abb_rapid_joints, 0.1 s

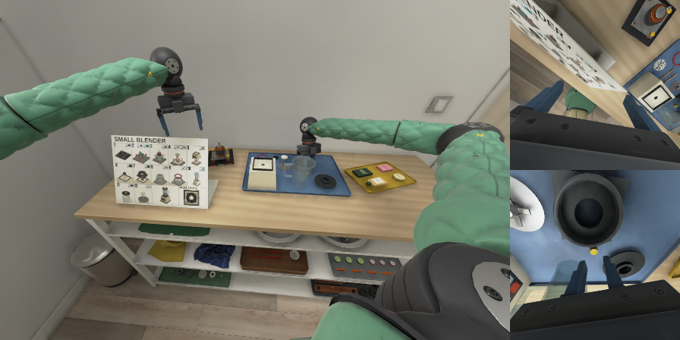R joints 91 74 -102 95 -81 95 -148, 667 -598 59, -34 6 -94, -19 -98 0, 31. L joints 95 20 -79 90 -86 102 -110, 798 -56 320, 0 0 -100, 0 -100 0, 110. Torso joints 702. Base. Camera 143 -43 594, 71 -33 -62, -42 -91 0
T_ROB_R: MoveAbsJ [90.5,73.6,-102.3,95.1,-80.9,95.0,-148.3], vmax, fine, tool0;
T_ROB_R: g_MoveTo 30.5;
T_ROB_L: MoveAbsJ [94.9,20.2,-79.0,89.7,-85.7,102.5,-109.6], vmax, fine, tool0;
T_ROB_L: g_MoveTo 110.0;
Set_torso [702.5];
Set_base [0.0,0.0,0.0];

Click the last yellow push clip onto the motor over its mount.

T_ROB_R: MoveAbsJ [90.2,73.6,-102.3,95.0,-81.0,94.5,-148.4], vmax, fine, tool0;
Set_base [0.1,0.0,0.0];
